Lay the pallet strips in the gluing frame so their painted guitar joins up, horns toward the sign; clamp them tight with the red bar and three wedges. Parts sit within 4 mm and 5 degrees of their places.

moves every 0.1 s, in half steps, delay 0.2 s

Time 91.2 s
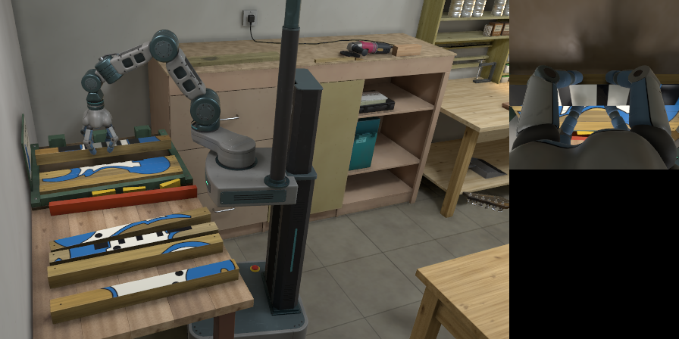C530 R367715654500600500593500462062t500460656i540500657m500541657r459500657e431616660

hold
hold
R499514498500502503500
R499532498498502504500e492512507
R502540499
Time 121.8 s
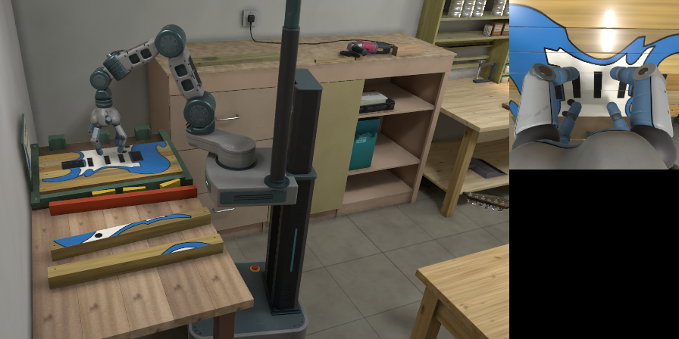C530 R378712646503600493407505537080t500451657i550500658m500550657r451500657e438610655

R556500375501498502500e523492456
R556500375503498500500e517494456
R557502374503496500500
R557502374
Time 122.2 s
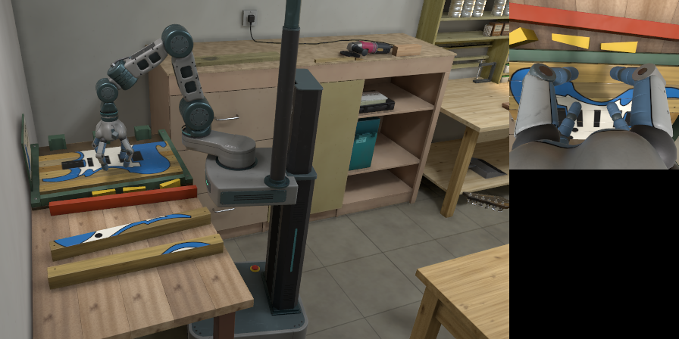C530 R390712620502600495407503536080t500451657i550500658m500550657r451500657e445607645

R557502374501498502500
R557502376501498502500
R556502375503496500500
R556504375
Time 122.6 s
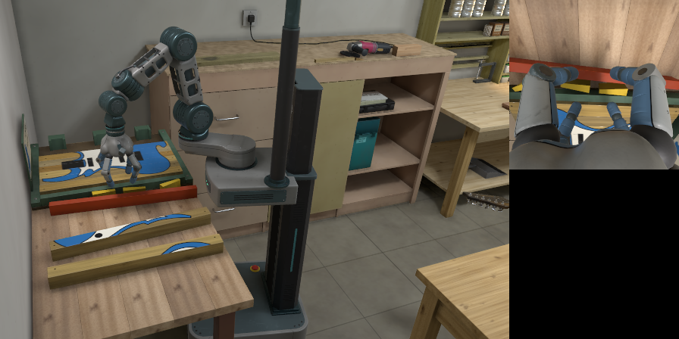C530 R401712594501600498406502534080t500451657i550500658m500550657r451500657e447607633

R556510378501498502500
R551528387501498502500
R544546401
R532548430
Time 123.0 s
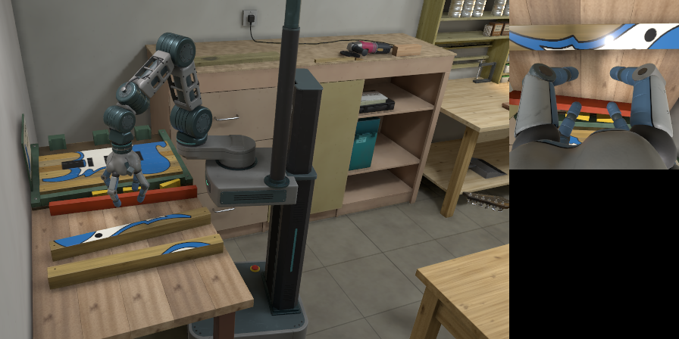C530 R413714568500600500405500532080t500451657i550500658m500550657r451500657e447608617

R520534456
R508516482
hold
hold
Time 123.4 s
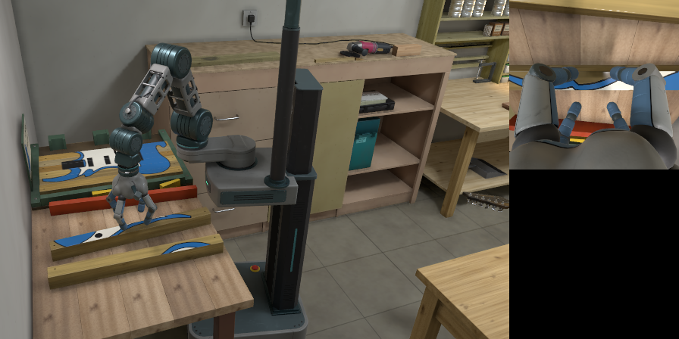C530 R420722552500600501405500532080t500451657i550500658m500550657r451500657e446611601

hold
R500500500
hold
hold
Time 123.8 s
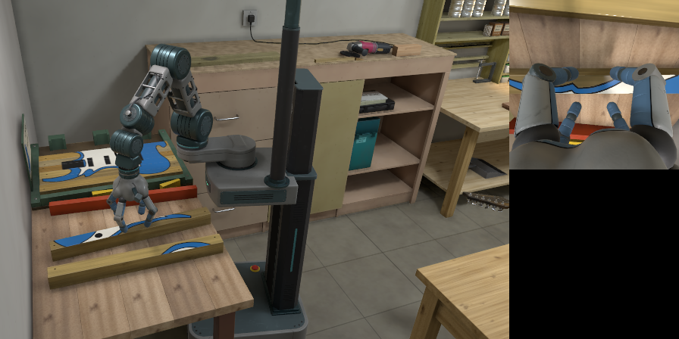C530 R420723551500600500405500532080t500451657i550500658m500550657r451500657e446611600

R504516502
R507530505
R505534503
R503528503
R501524502
